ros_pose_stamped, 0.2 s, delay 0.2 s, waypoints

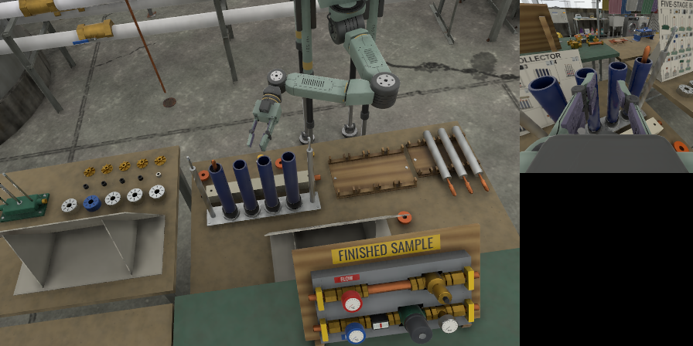R 692 -401 984, 88 -41 -23, -42 -91 1, 34. Base. Camera 1603 -343 2007, -61 -5 -79, 10 99 -13
pose: {position: {x: 0.6920, y: -0.4007, z: 0.9841}, orientation: {x: 0.767, y: -0.166, z: 0.604, w: 0.139}}
gripper: {position: 0.0341}
base: {forward: 0.0000, left: 0.0000, turn_left: 0.000}

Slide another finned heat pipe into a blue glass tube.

pose: {position: {x: 0.6947, y: -0.3456, z: 0.9661}, orientation: {x: 0.814, y: -0.151, z: 0.551, w: 0.109}}
base: {forward: -0.0001, left: 0.0000, turn_left: 0.000}
